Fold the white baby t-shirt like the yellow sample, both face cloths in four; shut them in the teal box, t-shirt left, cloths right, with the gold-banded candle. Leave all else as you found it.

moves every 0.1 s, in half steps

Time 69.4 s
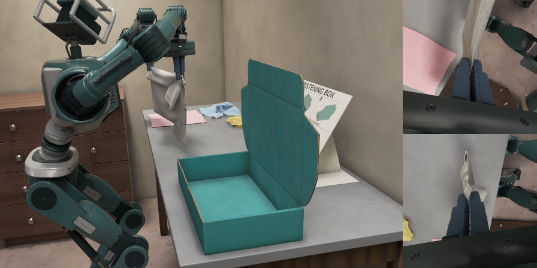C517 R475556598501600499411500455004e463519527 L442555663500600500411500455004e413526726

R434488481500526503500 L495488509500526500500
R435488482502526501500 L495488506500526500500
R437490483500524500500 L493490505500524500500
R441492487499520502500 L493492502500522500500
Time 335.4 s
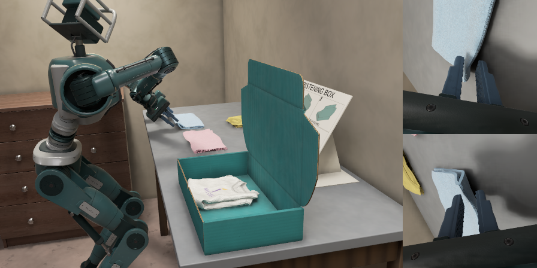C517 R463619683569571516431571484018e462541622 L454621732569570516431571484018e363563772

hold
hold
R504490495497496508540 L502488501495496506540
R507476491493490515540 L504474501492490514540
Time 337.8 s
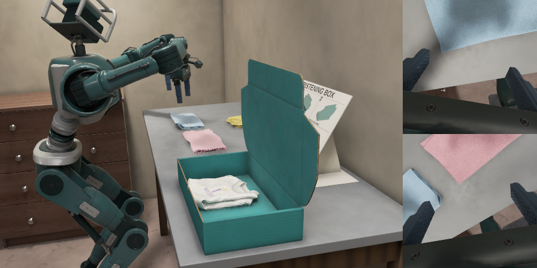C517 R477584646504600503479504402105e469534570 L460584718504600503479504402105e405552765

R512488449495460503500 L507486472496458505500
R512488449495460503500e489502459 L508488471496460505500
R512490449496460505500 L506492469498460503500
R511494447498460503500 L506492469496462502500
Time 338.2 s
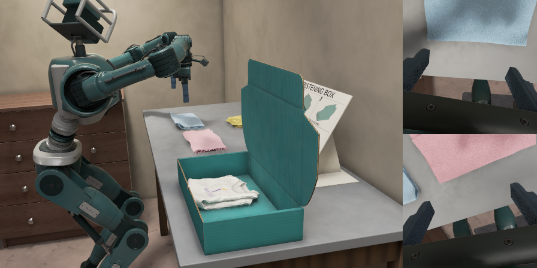C517 R480581635501600502508502400105e468536561 L462581712501600501508501400105e410548762

R509496456498468503500 L505496474496468502500
R506498467496476502500 L505498481496476502500
R504500482 L503500490499488502500
R502500494500496500500
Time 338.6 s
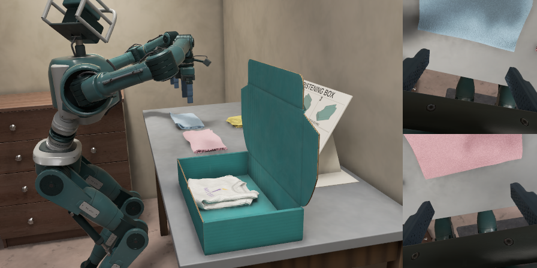C517 R481581629500600500523500403105e466538556 L462581709500600500522500403105e413548760

R500500500
R499500502500500500500 L499500502
hold
hold
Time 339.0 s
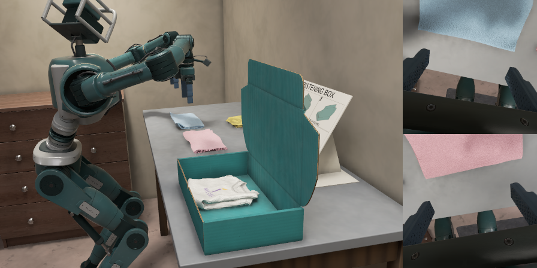C517 R481581629500600500523500403105e466538556 L462581709500600500522500402105e413548760

R507510501500500500460 L506510502500500500460
R516520502500500500460 L512522501500500500460
R525534504500500500460 L518536504500500500460
R528544504500500500464 L522544504500500500464
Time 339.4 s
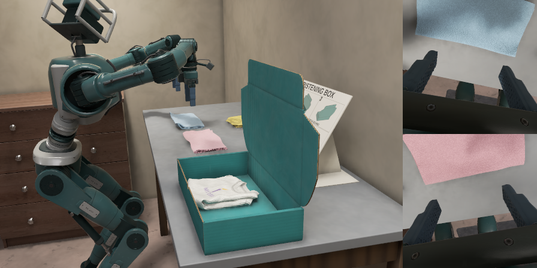C517 R483585630500600500523500403085e467540557 L464585709500600500522500403085e414549760

R528550504 L523550506
R528550504 L522552504
R526550503 L520552503e503514500
R523550503e507518508 L518550504
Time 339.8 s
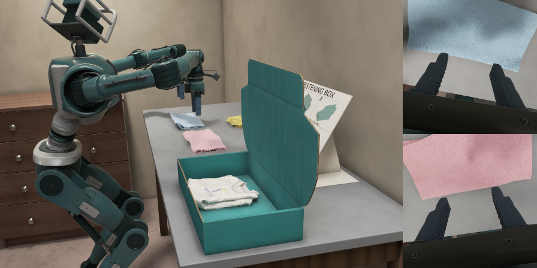C517 R489595631499600500523500403058e469545558 L469595710499600500522500403058e415554760

R520550503e505512507 L515550504
R518550504498502499500e505516504 L513552503
R514550501 L513552503
R512550501 L512550501
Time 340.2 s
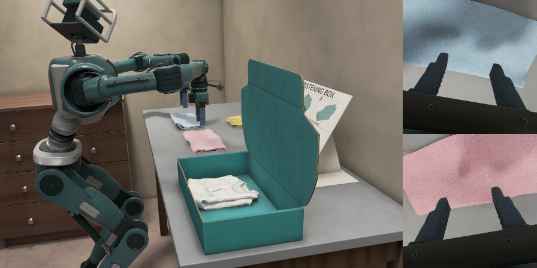C517 R493607631500600499522500402058e470549560 L472607711500600500522500403058e416557759

R510552500 L506552502
R506552502 L504552501
R503552500 L502552501
R500550500 L502550501
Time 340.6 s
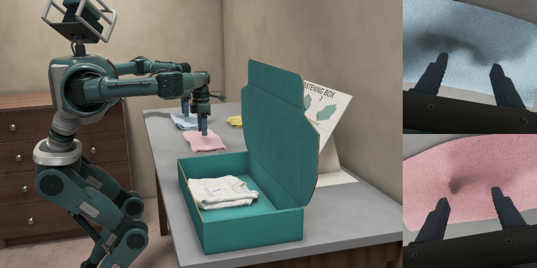C517 R494618631500600499522500402058e471554560 L473618711499600500522500403058e416562759

R501544498 L500542500
R500532500 L500530500
R500516500 L500516500
L500506500
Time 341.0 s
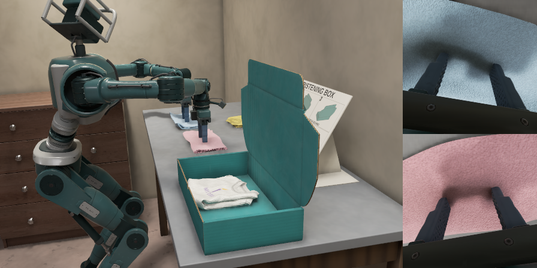C517 R494623631500600500522500402058e471557561 L473624711500600499522500403058e416565759

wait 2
R500502500
R500506500 L500504500
R500508500 L500506500
R500508500 L500508500
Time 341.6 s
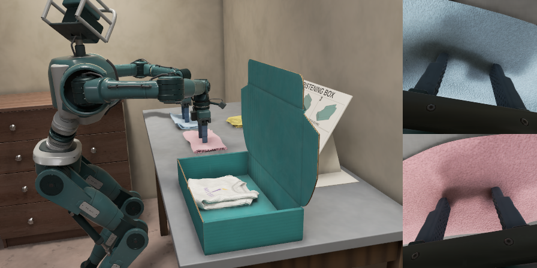C517 R494624631500600500522500402058e471557561 L473624711500600500522500403058e416565759

R500510500
L500506500
L500508500
L500508500500500500500
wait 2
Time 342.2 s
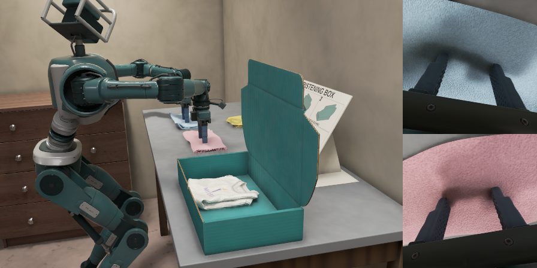C517 R494624631500600500522500402058e471558561 L473624711500600500522500403058e416565759

R500508500500500500490 L500506500500500500490
R500508500500500500490 L500506500500500500490
R500508500500500500490 L500508500500500500490
R501508498499500502490 L500508500499500502490
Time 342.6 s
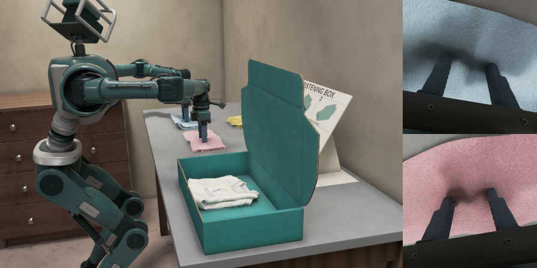C517 R494624632501600500522500402046e471558561 L473624711501600500522500403047e416565759

R501508498499500502490 L500506500500500503490
R498508499500500500490 L499508502500500503490
R498508499500500500490 L499508502500500500490
R500508497499500502490 L499508502500500500490
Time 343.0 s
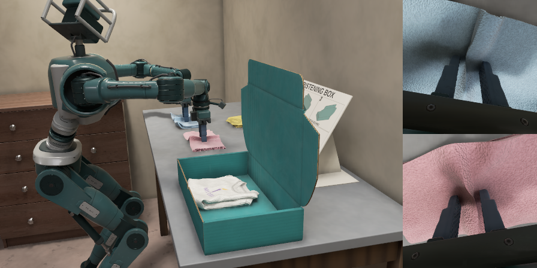C517 R494624632501600501522500402027e471558560 L473624711500600500522500403028e416565759

R500508497499500502490 L499508502500500500490
R498508499499500502490 L500508500500500503490
R498508499497500500491 L499508502500500503490
R500510497497500500493 L498508499502500501493
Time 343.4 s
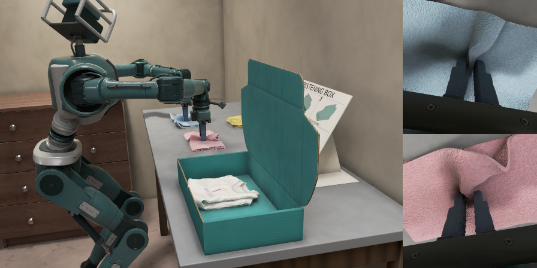C517 R494624632501600500522500402012e471558561 L473624711500600500522500403013e416565759

R500510497499500502494 L497508500500500500494
R500510497499500502495 L500508500499500502495
R500510497499500502495 L500508500499500502495
hold
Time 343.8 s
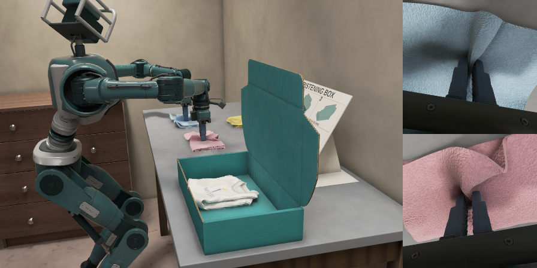C517 R494624632500600500522500402008e471558561 L473624711501600500522500403008e416565759

hold
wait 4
R500492497 L497492500
R500474497499498502500 L497474500500500503500
R501460498 L500462500
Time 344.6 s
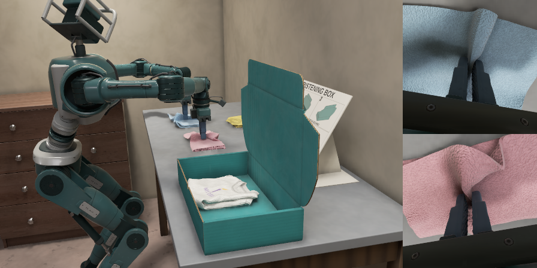C517 R494621631500600499523500403008e471557560 L473621711500600500522500403008e416565759

R500456500 L501456498
R500456500 L500458500
R500458500 L500458500
R500458500502500501500 L500458500
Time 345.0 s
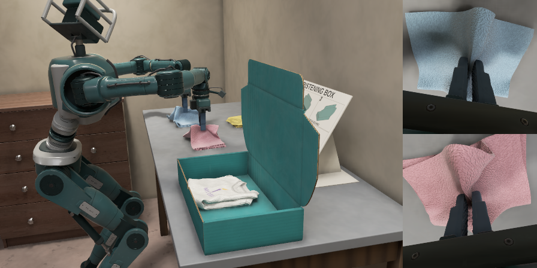C517 R494612631500600499523499403008e471553560 L473612711499600500522500403008e416561759

R500458500 L500458500
R500456500 L500458500
R497458498 L498460499
R494458498 L497460498
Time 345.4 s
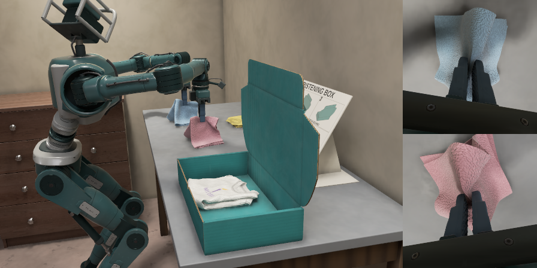C517 R494603631499600500523500403008e470549560 L473603711499600500522500403008e417558759

R492458494 L492460497e496476502
R491458493 L491458498
R487458490 L490458497
R487460490 L488460496
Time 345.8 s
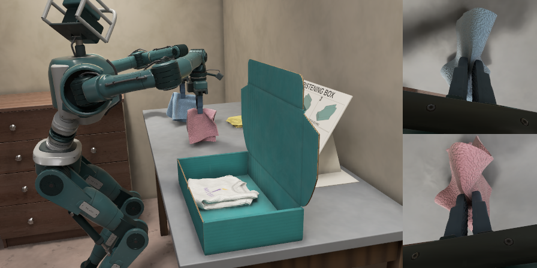C517 R492594629500600500523500403008e469545558 L471595710500600500522500403008e416553759

R487462490e492476491 L488460496
R487462490 L488462496
R486462489 L488462496
R484464488 L485462496
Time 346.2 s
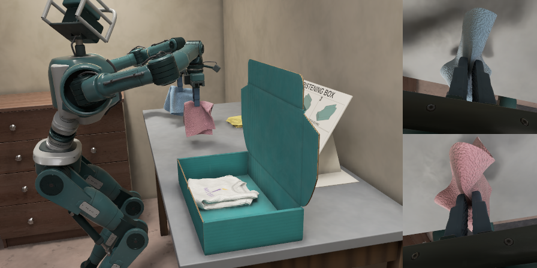C517 R489586627500600500523500403008e467541556 L468587709500600500522500402008e416550759

R484464488 L485462496
R483464486 L484462495e492474501
R481464485 L482464494e490466500
R480466484 L481464495e489470501
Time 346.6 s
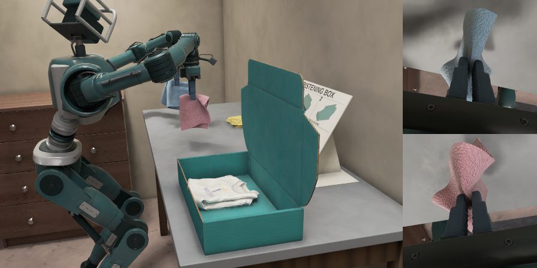C517 R485579624500600500523500403008e465538553 L465579708500600500522500402008e414545759

R480464484 L479464494e487468500
R478466483 L478464493e484464500
R476468481 L478464493e487472500
R476468481 L475466493e489480501
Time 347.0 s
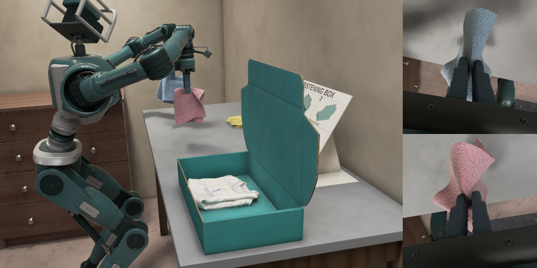C517 R481572620500600500523500403008e463535550 L460572707500600500522500402008e412539759

R476470481 L477470494e487478500
R484480488 L485480496e490482500
L495492496e496492499
hold
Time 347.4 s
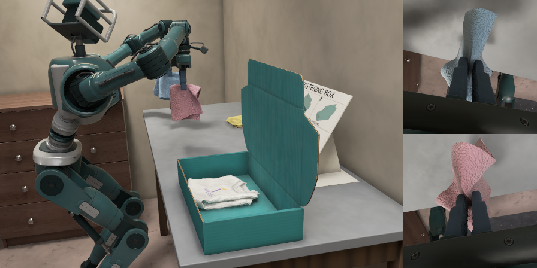C517 R478568618499600500523500403008e461534548 L458568706499600500522500402008e410535759

hold
hold
hold
L500500500
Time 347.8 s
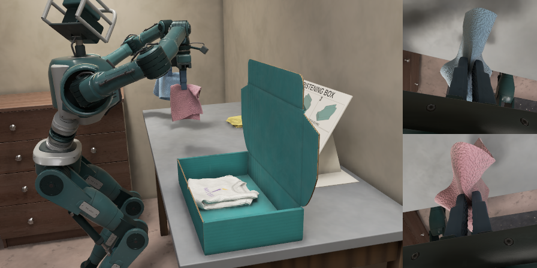C517 R478568618499600500523500403008e461534548 L458568706499600500522500402008e410535758

hold
hold
hold
hold
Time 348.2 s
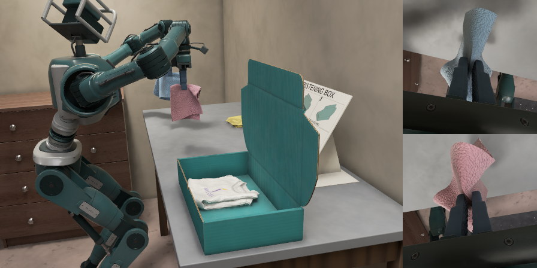C517 R478568618499600500523500403008e461534548 L458568706499600500522500402008e410535758

hold
hold
hold
hold
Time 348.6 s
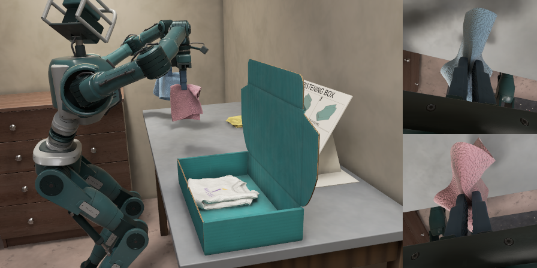C517 R478568618499600500523500403008e461534548 L458568706499600500522500402008e410535758

hold
hold
hold
hold
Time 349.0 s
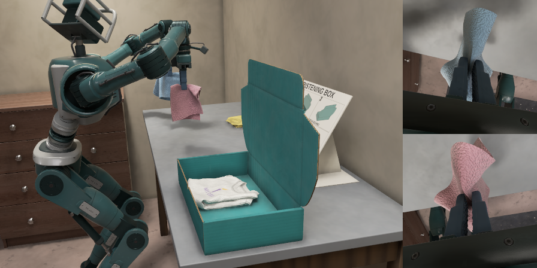C517 R478568618499600500523500403008e461534548 L458568706499600500522500402008e410535758

hold
hold
hold
hold
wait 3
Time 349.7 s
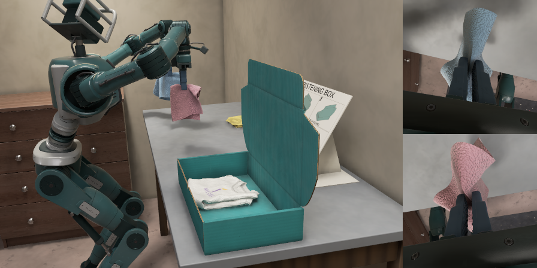C517 R478568618499600500523500403008e461534548 L458568706499600500522500402008e410535758

B500498500
B500495500
R500500500 B500493500
B500491500
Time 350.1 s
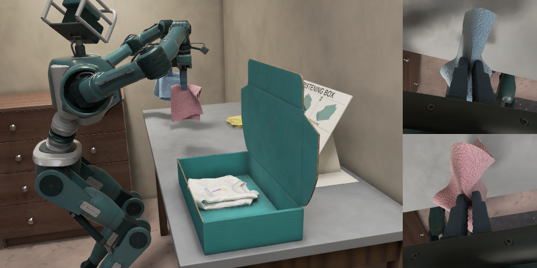C517 R479568616499600500523500403008e461534546 L458568704499600500522500402008e410535757

B500490500
B499488500
B499486500
B499484501
